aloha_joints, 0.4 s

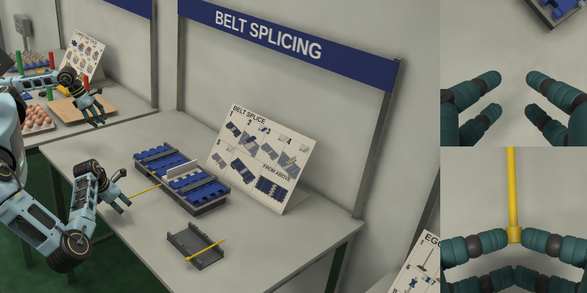R joints 42 27 -72 122 23 -87 146, 418 2 40, 49 21 -85, 40 -92 1, 7, tips 19 -11 108, 19 12 109, -19 6 107, -19 -5 107. L joints 113 121 -104 131 -93 71 -94, 371 430 169, 49 -13 -86, -25 -97 0, 22, tips 18 19 131, 19 -19 131, -19 -20 131, -19 19 131. Torso joints 705. Base. Camera 333 -1264 1003, 28 82 -49, 96 -29 6
[1.965, 2.120, -1.819, 2.289, -1.628, 1.239, -1.644, 0.20, 0.018, 0.019, 0.131, 0.019, -0.019, 0.131, -0.019, -0.020, 0.131, -0.019, 0.019, 0.131, 0.731, 0.479, -1.256, 2.129, 0.396, -1.517, 2.547, 0.06, 0.019, -0.011, 0.108, 0.019, 0.012, 0.109, -0.019, 0.006, 0.107, -0.019, -0.005, 0.107, 0.705, 0.000, 0.000, 0.000]

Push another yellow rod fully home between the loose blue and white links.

[1.966, 2.119, -1.817, 2.291, -1.626, 1.241, -1.642, 0.20, 0.018, 0.019, 0.131, 0.019, -0.019, 0.131, -0.019, -0.019, 0.131, -0.019, 0.020, 0.131, 0.733, 0.339, -1.308, 2.046, 0.335, -1.550, 2.589, 0.00, 0.019, -0.006, 0.105, 0.019, 0.003, 0.102, -0.019, -0.001, 0.103, -0.019, 0.001, 0.102, 0.705, 0.000, 0.000, 0.000]
